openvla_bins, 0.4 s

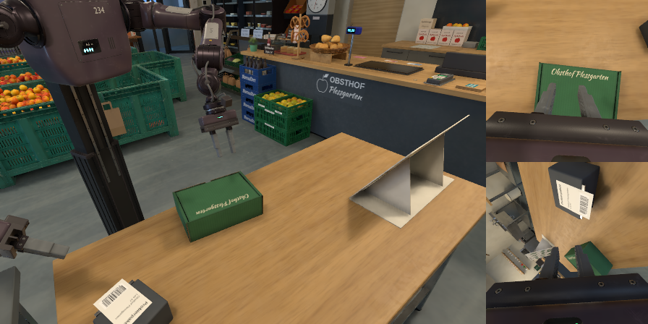R -384 190 545, 82 38 43, -57 40 72, 25. L -53 -34 813, 23 96 17, -88 28 -37, 36. Base. Camera 1427, -5 -85 -53

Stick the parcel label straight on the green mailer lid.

129 141 135 128 128 128 58 128 141 135 128 128 128 83 128 128 128
